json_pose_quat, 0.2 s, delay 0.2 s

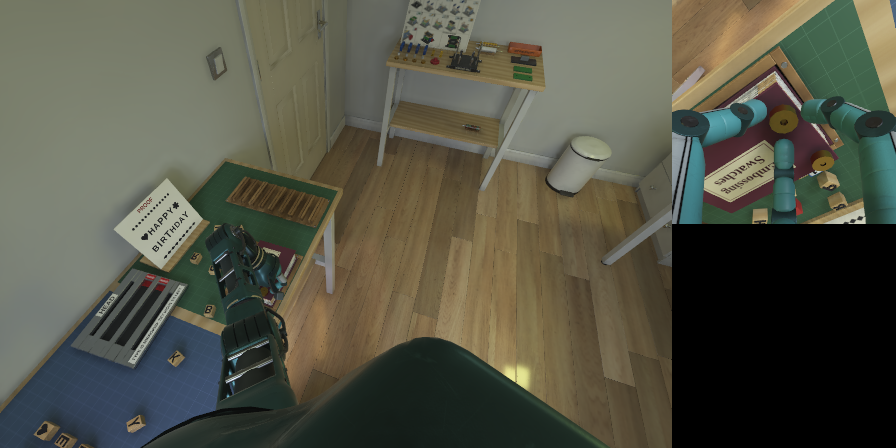R 483 -241 72, 9 10 -99, 71 69 13, 34, tips 0 -25 152, 22 13 152, -23 13 152. Base. Head -52 52. Camera 77 -59 870, 39 -49 -78, -78 -62 0
{"arm": {"position": [0.483, -0.241, 0.072], "rotation": [0.024, 0.388, 0.919, 0.063], "gripper": 0.034, "thumb": [0.000, -0.025, 0.152], "index": [0.022, 0.013, 0.152], "middle": [-0.023, 0.013, 0.152]}, "base": [0.000, 0.000, 0.000], "head": [-0.899, 0.902]}

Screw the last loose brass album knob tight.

{"arm": {"position": [0.482, -0.241, 0.072], "rotation": [-0.005, -0.070, 0.995, 0.065], "gripper": 0.029, "thumb": [0.000, -0.024, 0.152], "index": [0.021, 0.012, 0.152], "middle": [-0.020, 0.012, 0.152]}}
